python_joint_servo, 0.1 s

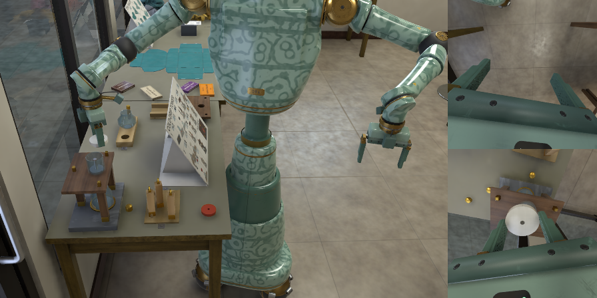R joints 26 51 -18 84 97 -122 98, 425 -468 295, -1 2 -100, 76 65 0, 57. L joints 25 77 -46 112 98 -90 58, 331 420 292, 0 0 -100, 0 100 0, 110. Torso joints 570. Base. Camera 1439 136 1051, -80 -15 -58, -20 98 3
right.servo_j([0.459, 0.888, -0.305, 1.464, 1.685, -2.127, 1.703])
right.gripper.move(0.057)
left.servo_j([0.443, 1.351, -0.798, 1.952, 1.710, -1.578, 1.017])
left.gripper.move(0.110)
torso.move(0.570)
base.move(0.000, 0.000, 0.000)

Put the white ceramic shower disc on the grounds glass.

right.servo_j([0.555, 0.816, -0.312, 1.264, 1.562, -2.071, 1.470])
right.gripper.move(0.047)
left.servo_j([0.442, 1.353, -0.798, 1.952, 1.710, -1.576, 1.016])
